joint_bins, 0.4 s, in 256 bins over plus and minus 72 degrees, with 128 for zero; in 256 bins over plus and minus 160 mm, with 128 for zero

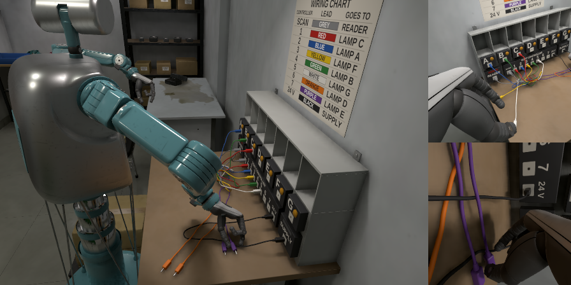R joints 55 72 -107 114 7 -89 87, 297 -509 20, -27 -61 -74, 91 -41 0, 13, tips 14 27 124, 16 67 125, 6 44 74. L joints 117 83 -116 130 113 -39 10, 360 197 289, -23 -46 -86, -83 56 -8, 16, tips 15 -25 124, 16 -68 125, 6 -43 74. Torso joints 356. Base. Camera -150 -930 692, 57 69 -46, 78 -62 3

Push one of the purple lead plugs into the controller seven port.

130 131 130 131 129 127 125 39 128 128 128 128 128 128 128 128 128 128 128 128 128 128 128 128 43 128 128 128 128 128 128 128 128 128 128 128 128 128
